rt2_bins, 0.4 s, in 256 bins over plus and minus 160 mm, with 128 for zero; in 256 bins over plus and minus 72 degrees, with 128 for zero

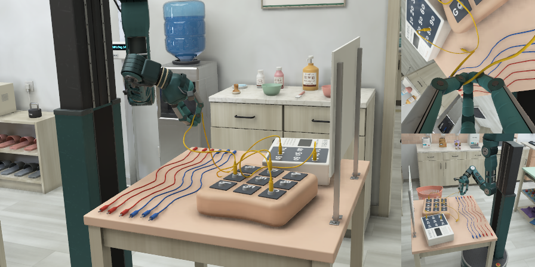R 284 -43 209, 26 46 -85, -88 -25 -40, 0, tips 0 -6 153, 7 4 154, -7 4 153. Base. Camera 912 -1449 552, -39 89 -24, 92 39 -4

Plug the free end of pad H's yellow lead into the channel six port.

0 123 152 148 142 126 129 255 128 128 128 128 128 128 128 128 128 128 128 128
